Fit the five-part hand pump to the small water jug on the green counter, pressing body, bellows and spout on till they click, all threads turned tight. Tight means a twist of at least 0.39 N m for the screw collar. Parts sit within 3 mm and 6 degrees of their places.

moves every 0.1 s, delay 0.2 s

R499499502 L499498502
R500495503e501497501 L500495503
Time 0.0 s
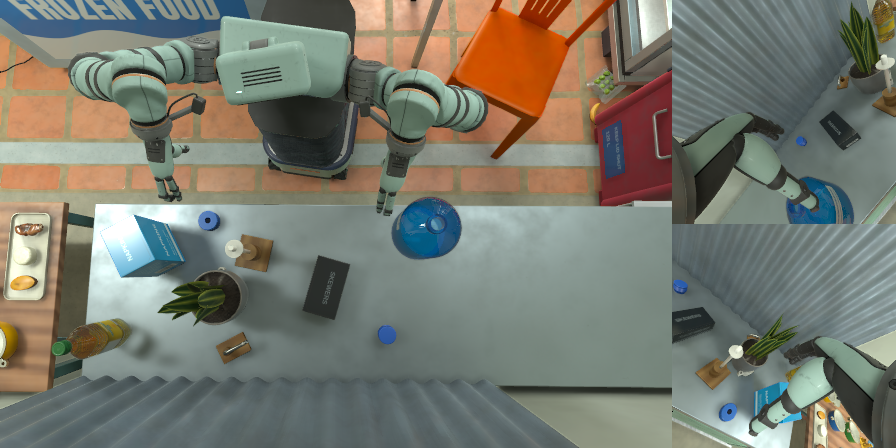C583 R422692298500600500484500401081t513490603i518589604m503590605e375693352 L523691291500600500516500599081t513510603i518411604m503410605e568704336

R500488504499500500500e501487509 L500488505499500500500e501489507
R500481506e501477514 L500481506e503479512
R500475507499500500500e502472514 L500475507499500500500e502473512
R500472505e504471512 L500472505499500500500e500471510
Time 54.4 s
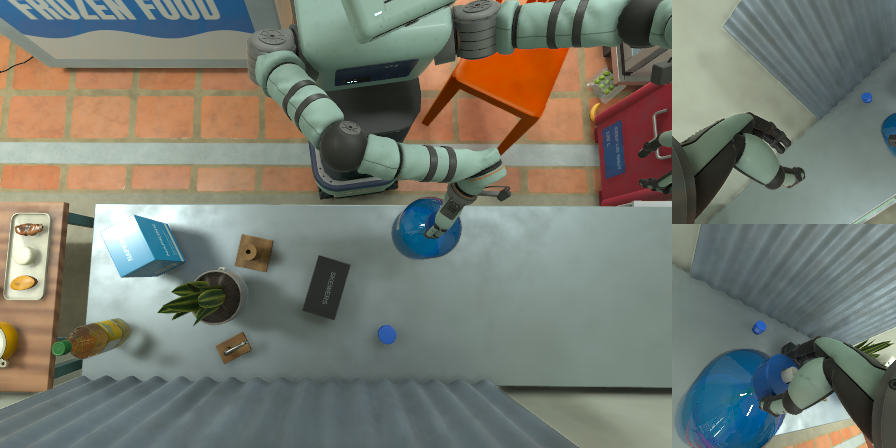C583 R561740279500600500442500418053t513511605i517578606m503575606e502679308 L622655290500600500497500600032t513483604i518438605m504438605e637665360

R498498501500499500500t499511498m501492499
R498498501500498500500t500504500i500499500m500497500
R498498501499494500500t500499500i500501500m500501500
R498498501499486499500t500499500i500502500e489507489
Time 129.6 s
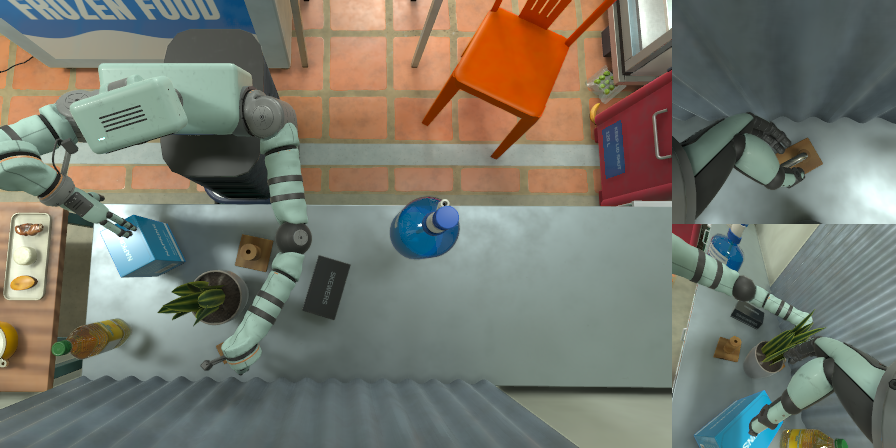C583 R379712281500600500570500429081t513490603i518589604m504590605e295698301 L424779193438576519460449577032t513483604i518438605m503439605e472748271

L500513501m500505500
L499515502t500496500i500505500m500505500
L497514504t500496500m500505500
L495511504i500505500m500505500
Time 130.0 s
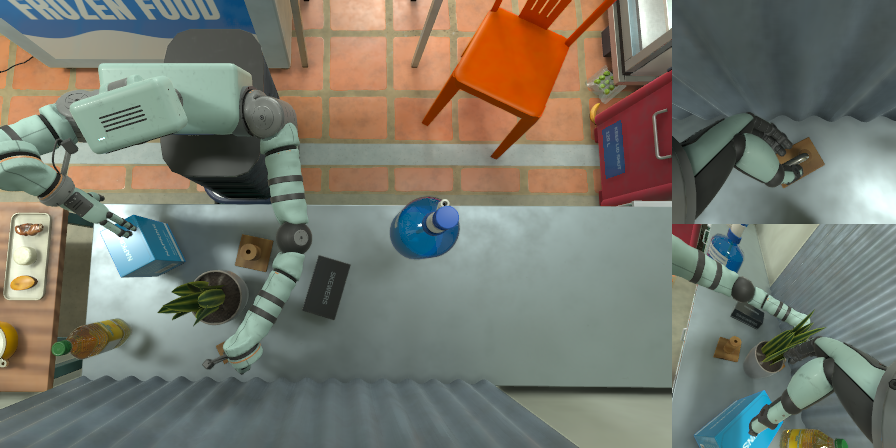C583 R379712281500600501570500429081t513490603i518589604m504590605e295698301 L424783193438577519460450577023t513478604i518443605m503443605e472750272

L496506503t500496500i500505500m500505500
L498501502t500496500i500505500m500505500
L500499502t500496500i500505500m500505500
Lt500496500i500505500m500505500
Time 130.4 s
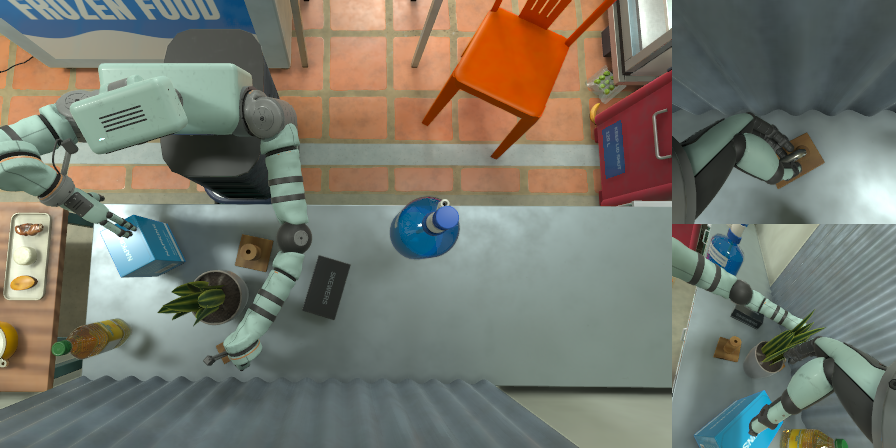C583 R379712281500600501570500429081t513490603i518589604m504590605e295698301 L422789194438577519460449577013t513475604i518448605m503449605e471753272

Lt500501500m500501500
Lt500494499i500503499m500501499
Lt501488496i499505497m500503498
Lt501484494i499507496m500504497
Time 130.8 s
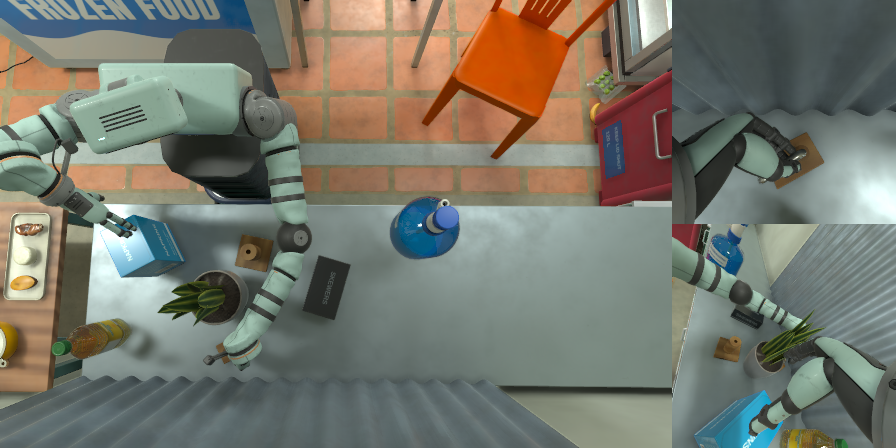C583 R379712281500600500570500429081t513490603i518589604m504590605e295698301 L422789194438577519460450577008t513473605i518453606m503453606e471753272

Lt501486495
Li500509497m501506498
hold
Lt501487496
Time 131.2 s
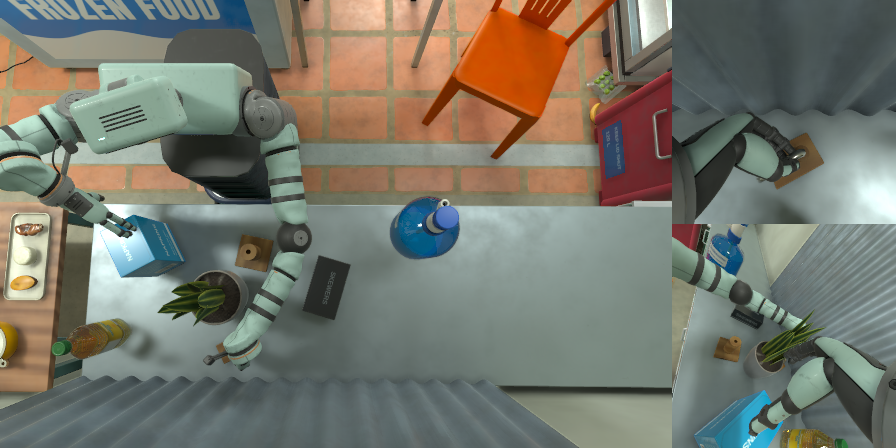C583 R379712281500600501570500429081t513490603i518589604m504590605e295698301 L422789194438577519460450577006t513471604i517452605m503453605e471753272

hold
L502498502
hold
hold
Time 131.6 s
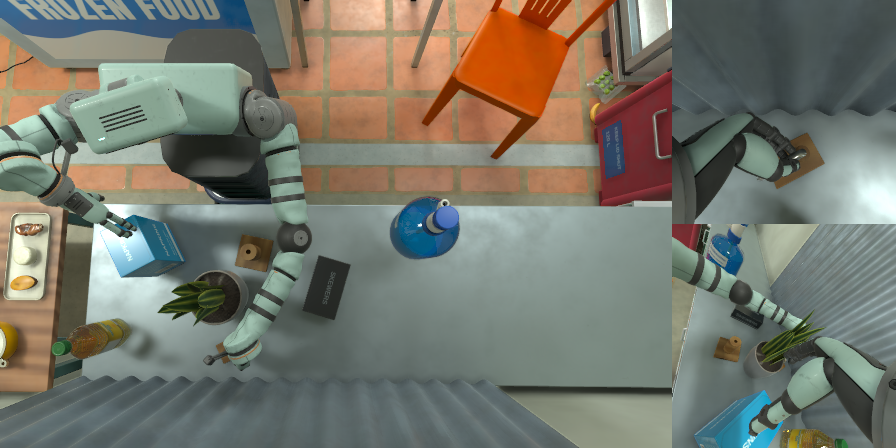C583 R379712281500600501570500429081t513490603i518589604m504590605e295698301 L422789194438577519460450577006t513471604i518453605m504453606e471753272

hold
L500489501
L500479502
L501473503500499500500
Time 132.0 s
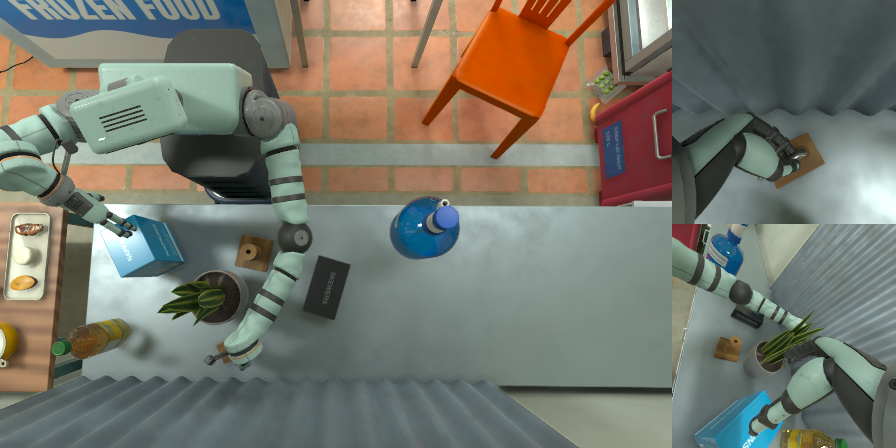C583 R379712281500600501570500429081t513490603i518589604m504590605e295698301 L423789194438577519460449577006t513471604i518453605m504453606e472753272

L504469505500498500500
L511463512500497499500
L519459518500495498500
L526459524501494499500
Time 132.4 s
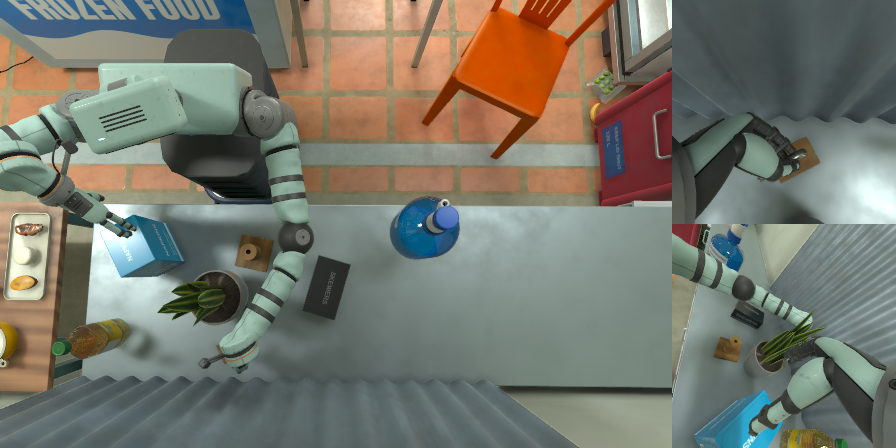C583 R379712281500600501570500429081t513490603i518589604m504590605e295698301 L424777195438577517458450576006t513471604i518453605m504453606e473748272

L530461528501495499500
L532464530501495499500
L534467531501494499500
L535469532501494499500
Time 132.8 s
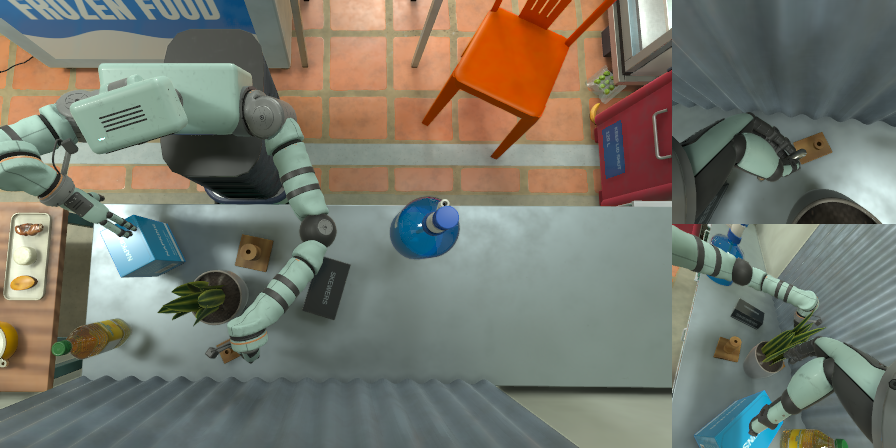C583 R380712281500600501570500429081t513490603i518589604m504590605e295698301 L436760205439578512451451572006t513471604i518453605m504453606e487742275

L536470532501495499500
L537471533501495499500
L537472533501494499500
L537473533501494499500
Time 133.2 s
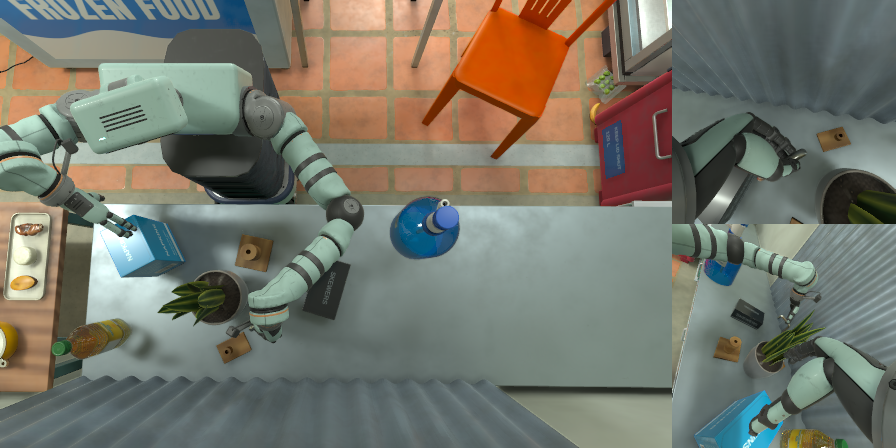C583 R380712281500600501570500429081t513490603i518589604m504590605e295698301 L451747219439579506444452567006t513471604i518453605m504453606e504734285

L538474533501495499500t502486495m500506496
L538475533501495500500
L538475534501494500500
L539476534501494499500
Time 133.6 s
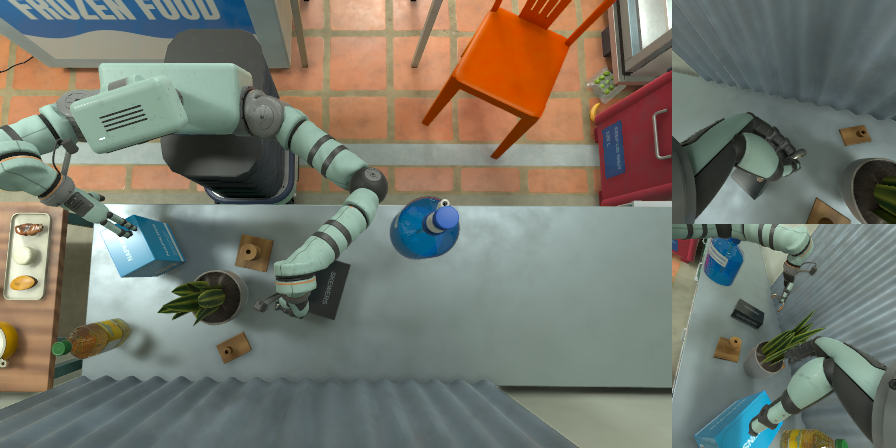C583 R380712281500600501570500429081t513490603i518589604m504590605e295698301 L468736233440580501437452561006t513471604i518453605m504453605e517726299

L540477534501494499500
L540478533501494500500
L540478533501494500500
L540479534500494500500
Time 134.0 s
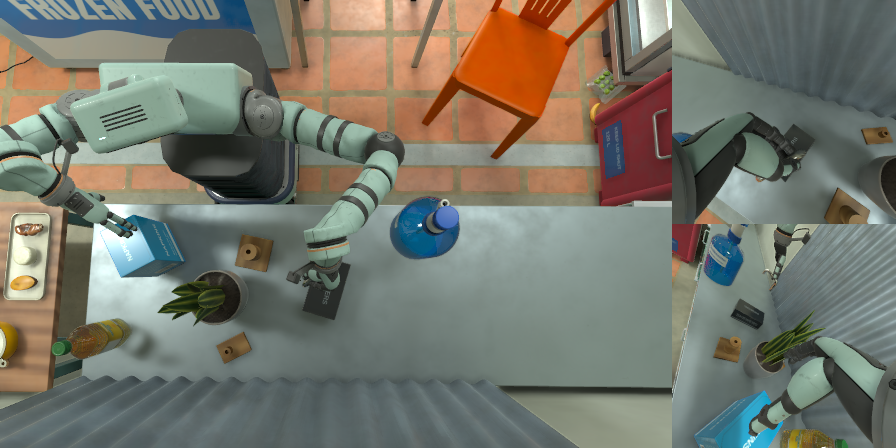C583 R380712281500600501570500429081t513490603i518589604m504590605e295698301 L486726247440580495431452555006t514471604i518453605m504453605e526718317

L540480534500494500500
L540481533501494499500
L540482533501494499500
L541483532500494500500
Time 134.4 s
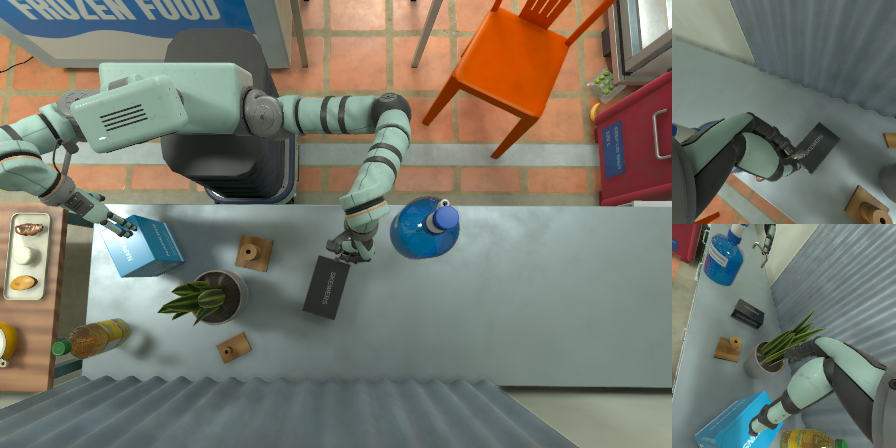C583 R380712281500600501570500429081t513490603i518589604m504590605e295698301 L504717261441580490427452548006t514471604i518453605m504453605e529712337

L542484532500494500500
L542485532501494500500
L542486532501494500500
L543488531500494500500e497499512
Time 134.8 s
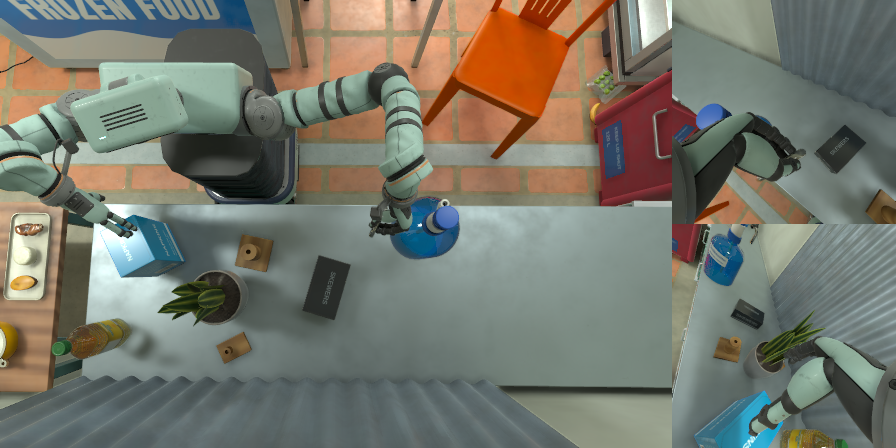C583 R380712281500600501570500429081t513490603i518589604m504590605e295698301 L523711275442580484423451541006t514471604i518453605m504454605e528708352

L544490530500494500500e499501507
L546494528500494500500e500500502
L546498525500494500500e501501497
L544506519501494500500e504505492
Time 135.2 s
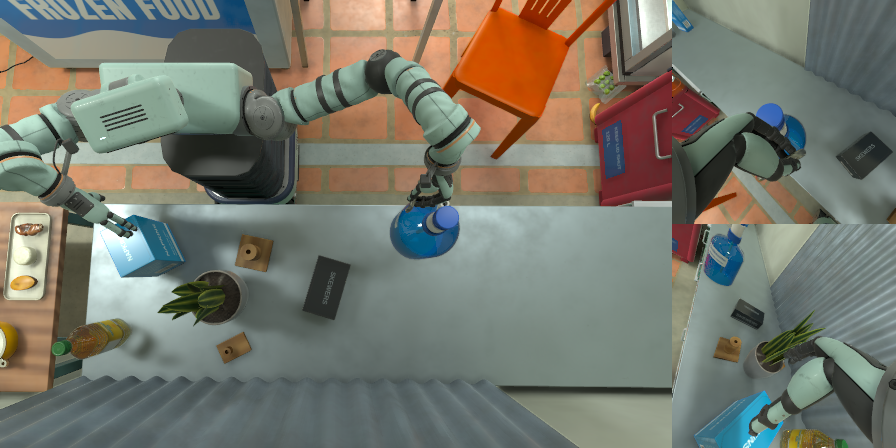C583 R380712281500600501570500429081t513490603i518589604m504590605e296698301 L543706288442579479420450534006t514471604i518453605m504454605e526707359

L540513511501495500500t500486495m500505498
L528515503501496500500
L515514497500497499500
L505507496
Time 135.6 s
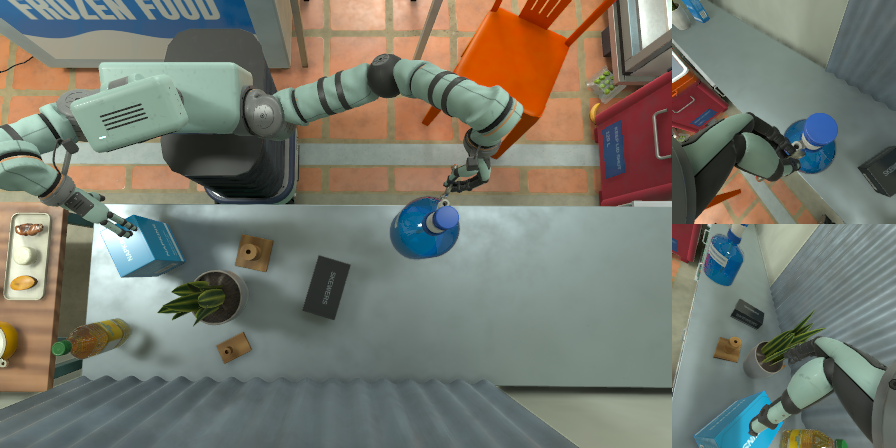C583 R380712281500600500570500429081t513490603i518589604m504590605e295698301 L562710295443578474419449527006t513471604i518453605m504453605e527708357

hold
L499498501
hold
L499499501
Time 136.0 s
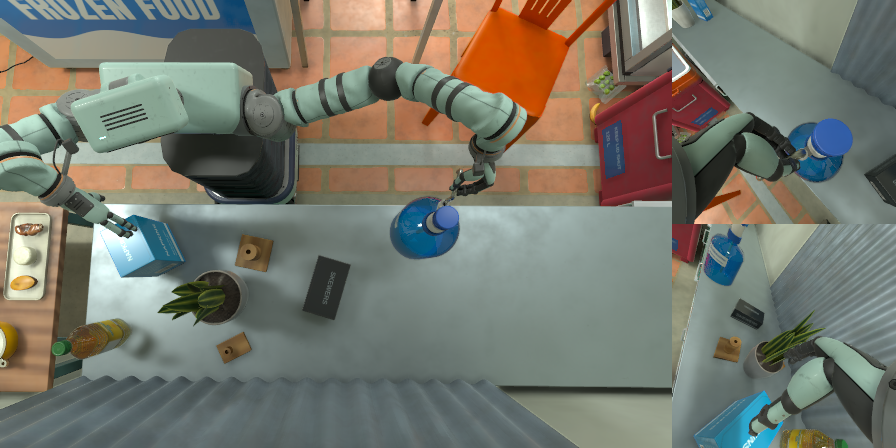C583 R380712281500600501570500429081t513490603i518589604m504590605e295698301 L565714294444578473418450526006t513471604i518453605m504453605e528710356

L498502500499500501500
L498506499
L499507500499500501500
L499506501
